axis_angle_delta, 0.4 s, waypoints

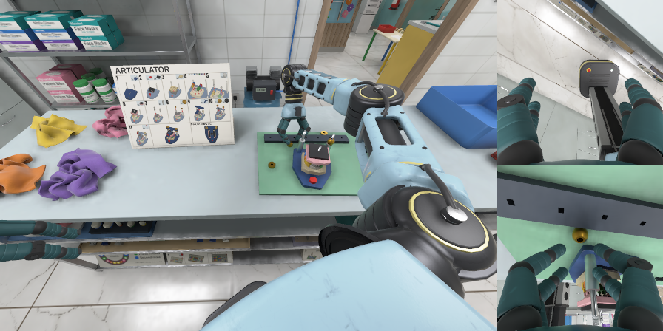R 455 -469 60, -42 18 -89, -39 -92 0, 35, tips 19 -26 131, 19 26 131, -19 25 131, -19 -26 131. L 350 216 214, 0 0 -100, 0 -100 0, 112, tips 19 66 131, 19 -66 131, -19 -66 131, -19 66 131. Base. Head -33 50. Camera 118 -44 513, 54 -35 -76, -55 -84 0

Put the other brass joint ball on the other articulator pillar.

right position: 0.0 -0.1 -2.6; rotation: -0.33 -0.78 -0.53 0.2; gripper: 3.5
left position: 0.0 0.0 0.0; rotation: -0.86 0.52 0.00 0.1
base: 0.0 0.0 0.0
